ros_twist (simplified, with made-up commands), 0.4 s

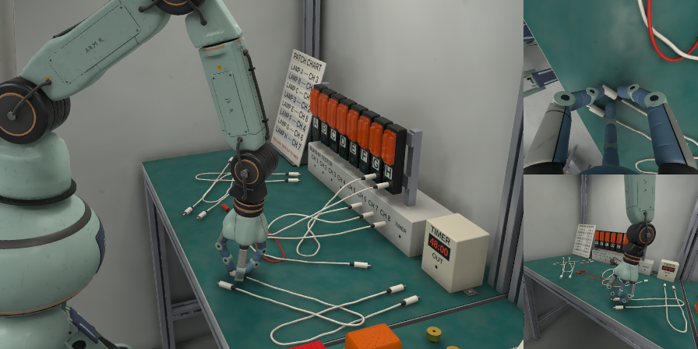R 329 -155 21, -11 14 -98, 64 -75 -18, 23, tips 0 -20 147, 17 10 147, -17 10 147. Base. Camera 23 -1136 681, 32 86 -40, 94 -35 -2

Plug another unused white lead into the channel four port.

twist: {linear: {x: -0.009, y: 0.010, z: -0.013}, angular: {x: 0.00, y: 0.00, z: 0.00}}
gripper: {position: 0.024}
thumb: {thumb_x: 0.000, thumb_y: 0.000, thumb_z: 0.000}
index: {index_x: 0.000, index_y: 0.000, index_z: 0.000}
middle: {middle_x: 0.000, middle_y: 0.000, middle_z: 0.000}
cmd_vel: {linear: {x: 0.000, y: 0.000}, angular: {z: 0.000}}
